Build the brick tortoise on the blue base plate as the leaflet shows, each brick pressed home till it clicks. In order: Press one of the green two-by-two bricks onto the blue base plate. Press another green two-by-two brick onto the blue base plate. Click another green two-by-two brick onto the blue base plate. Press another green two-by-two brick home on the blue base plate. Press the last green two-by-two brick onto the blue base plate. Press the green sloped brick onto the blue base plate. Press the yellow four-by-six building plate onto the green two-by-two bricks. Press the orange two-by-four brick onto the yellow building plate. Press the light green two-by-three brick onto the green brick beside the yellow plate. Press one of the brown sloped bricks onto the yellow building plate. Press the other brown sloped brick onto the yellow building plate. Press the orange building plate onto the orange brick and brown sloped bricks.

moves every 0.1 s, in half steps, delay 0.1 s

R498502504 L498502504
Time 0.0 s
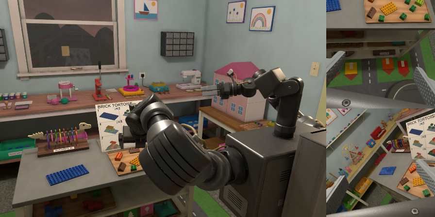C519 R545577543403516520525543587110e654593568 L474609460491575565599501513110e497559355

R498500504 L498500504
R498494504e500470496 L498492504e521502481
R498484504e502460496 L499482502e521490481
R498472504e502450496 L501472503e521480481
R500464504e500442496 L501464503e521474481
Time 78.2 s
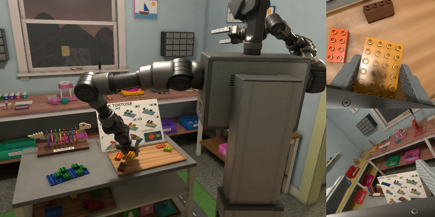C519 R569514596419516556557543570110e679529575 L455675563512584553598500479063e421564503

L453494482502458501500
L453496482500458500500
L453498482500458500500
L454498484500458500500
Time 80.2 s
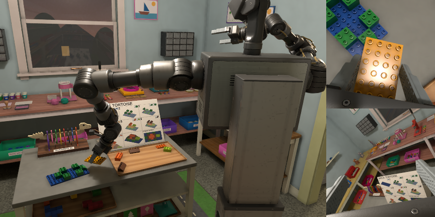C519 R569514596419516556557543570110e679529575 L406672544447584515527500596063e420561503

L457504479498458499500
L459504480498458499500
L456506481500458500500
L458506481500458500500e505506524
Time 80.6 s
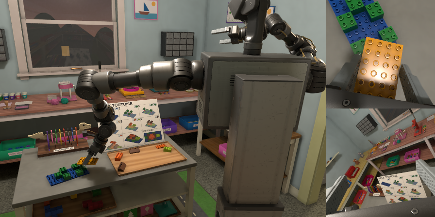C519 R569514596419516556557543570110e679529575 L399673541446584501502500600063e421563505

L457506479500458500500
L456506481500458500500
L457510479500458500500
L460512482500458500500
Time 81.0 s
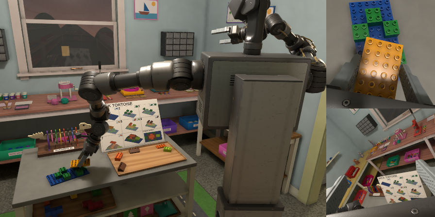C519 R569514596419516556557543570110e679529575 L389674536448584483469500595063e423567511

L462514481500462500500
L465516485500466500500
L474516489499476502500
L484516493499484502500
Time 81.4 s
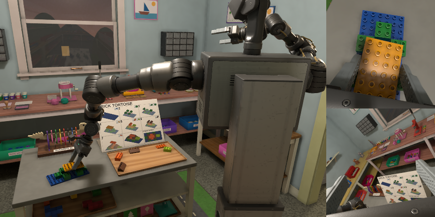C519 R569514596419516556557543570110e679529575 L382676533454584472448500585063e425571515

L493512495
hold
L502502501
hold
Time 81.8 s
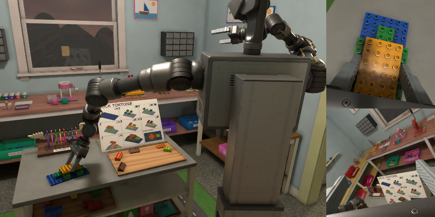C519 R569514596419516556557543570110e679529575 L380678532455584468442500581063e426574518

hold
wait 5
L498504499
L497506497
L499508497
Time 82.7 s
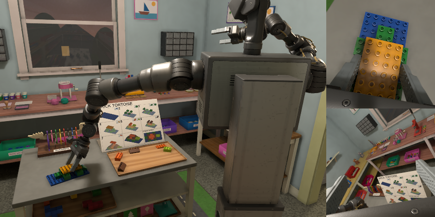C519 R569514596419516556557543570110e679529575 L380678532455584468442500581063e426574518

L500508500
L500508500
L500508500498500499500
L500512500
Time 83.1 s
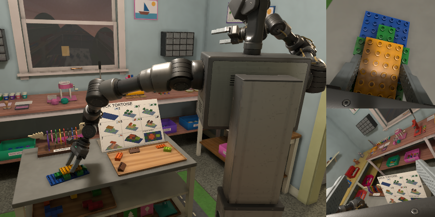C519 R570514596419516556557543570110e679529575 L380679532455584468442500581063e427575518

L500518500501500498500
L500524500502500496500
L499530502
L501532503501500494500
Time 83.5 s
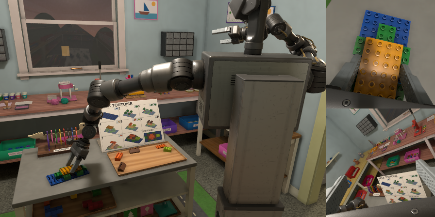C519 R570514596419516556557543570110e679529575 L380680532456584468442500581063e428577519

L501536503
hold
hold
hold
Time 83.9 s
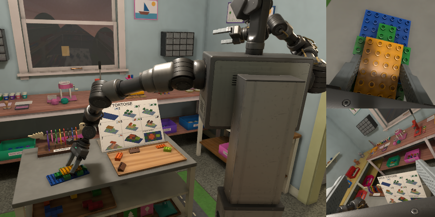C519 R571514596419516556557543570110e679529575 L380680532456584468442500581063e428577520

hold
hold
L500520500501500498500
L500508500500500500511
L498504499
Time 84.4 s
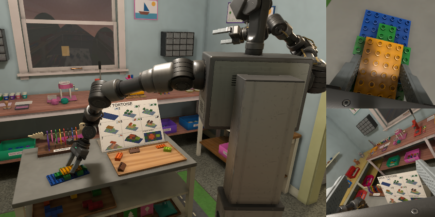C519 R570514596419516556557543570110e679529575 L380680532456584468442500581063e428577519

hold
hold
L504498500
L502490501
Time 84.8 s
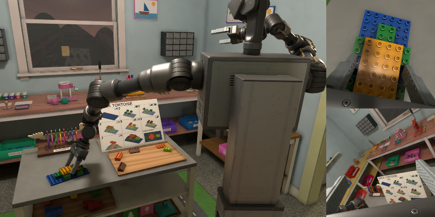C519 R569514596419516556557543570110e679529575 L379681532456584468441500581074e427577519

L503480503
L514468513500506500500
L534462526500514500500
L559466544500524500500
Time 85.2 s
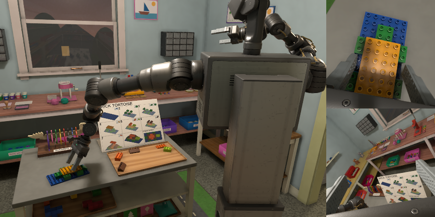C519 R569514596419516556557543570110e679529575 L382676534455584469444500583074e426573517

L577478558499530502500
L587490566499532502500
L587498566499532502500
L585502566500534500500
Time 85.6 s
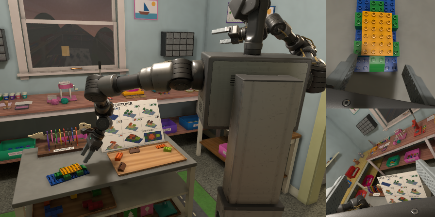C519 R570514596419516556557543570110e679529575 L397671545449583479462500592074e425570517

L587502566500534500500
L587502566499534502500e521514546
L589506565499534502500
L588510567499534502500
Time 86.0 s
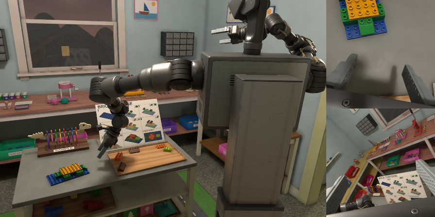C519 R569514596419516556557543570110e679529575 L415671558445583492485500599074e428573524

L586514564500532500500
L577520558500530500500
L564526548500526500500
L541528531499516502500
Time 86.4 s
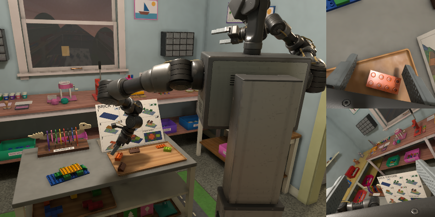C519 R569514596419516556557543570110e679529575 L431674571444583504507500600074e435578534

L521526516500508500500
L507518505
L502508501
hold
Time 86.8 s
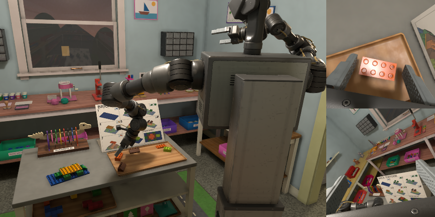C519 R569514596419516556557543570110e679529575 L435678574444583507513500599074e438582538

hold
hold
L500508500
L498516499
L498526499502500501500
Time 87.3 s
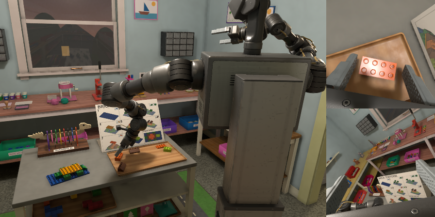C519 R569514596419516556557543570110e679529575 L436678574444583507513500599074e438582538

L500530500
L500528500
L500522500
hold
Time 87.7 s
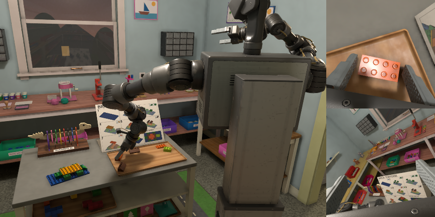C519 R569514596419516556557543570110e679529575 L436683574444582507513500599074e440585538

hold
hold
L500502500500500500460
L500502500500500500460
L500502500500500500460
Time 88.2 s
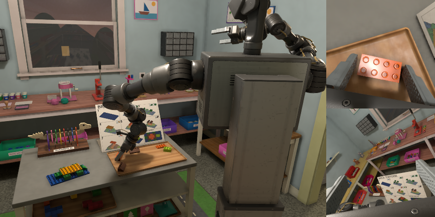C519 R569514596419516556557543570110e679529575 L435684574444582508513500599074e440585538

L500502500500500500460
L500502500500500500490
L500502500500500500490
L500496500500500500490
L500486500
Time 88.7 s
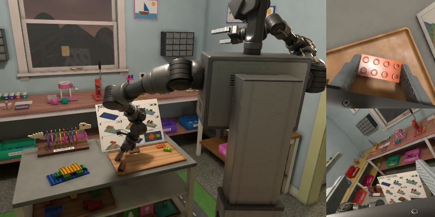C519 R569514596419516556557543570110e679529575 L435684574444582507513500599063e440585538

L493468495500498500500
L481450487500494500500
L460442472500484500500
L438450453499476502500
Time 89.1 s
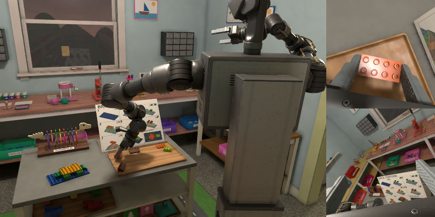C519 R569514596419516556557543570110e679529575 L434678573444582507511499599063e437582536

L420464439499468502500
L412478433498466499500
L408490431498464499500
L412496433500466500500
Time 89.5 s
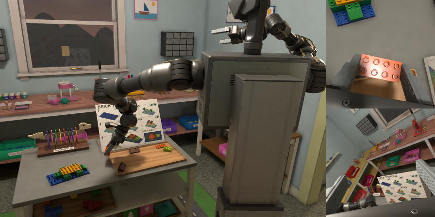C519 R569514596419516556557543570110e679529575 L419669562443582495491500600063e430575528

L412500431500466500500
L410502432500466500500
L410506432500466500500e485480469
L412508433502464501500e489484475
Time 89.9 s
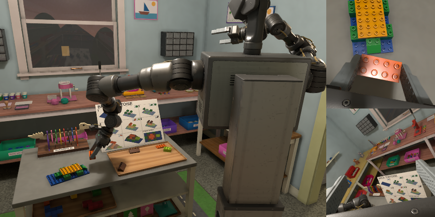C519 R569514596419516556557543570110e679529575 L401669548446582481468500595063e426570519

L418514438502468501500e494492484
L426520444500472500500
L445524456500478500500
L467524475500488500500
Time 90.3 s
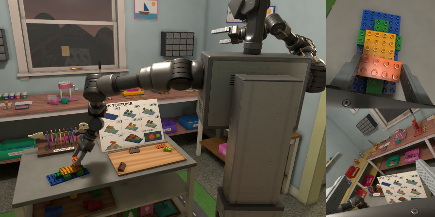C519 R569514596419516556557543570110e679529575 L384671536452582470447500585063e425570516

L487518490500494500500
hold
hold
hold
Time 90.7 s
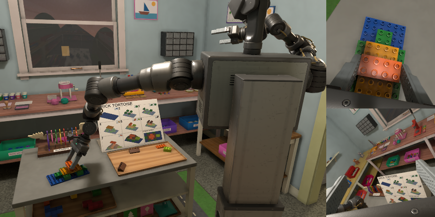C519 R569514596419516556557543570110e679529575 L380675532454582467441500581063e426572517

hold
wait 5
L500506500
L500508500
L501510498
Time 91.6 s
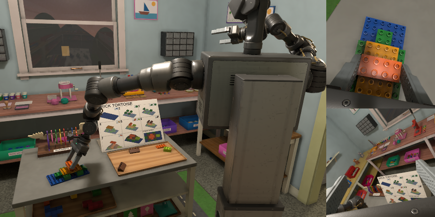C519 R569514596419516556557543570110e679529575 L380675532454582467441500581063e426572517

L501510498
L500510500
L500508500
L501512503
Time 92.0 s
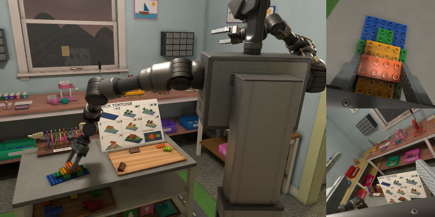C519 R569514596419516556557543570110e679529575 L380676532454582467441500581063e426573518

L501518503
L501526503500500496500
L501534503501502494500
L500540504
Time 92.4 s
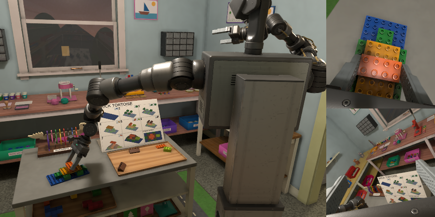C519 R571514596419516556557543570110e679529575 L380676532453582467441499581063e427574518

L500544504501502492500
hold
hold
L501526503500502496500
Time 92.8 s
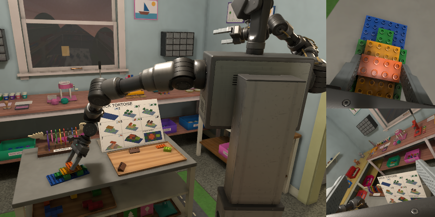C519 R572514595419515556557543570110e679529575 L380676532453582467441499581063e427575519

L499510502499502497500
L499504502
L499498502
hold
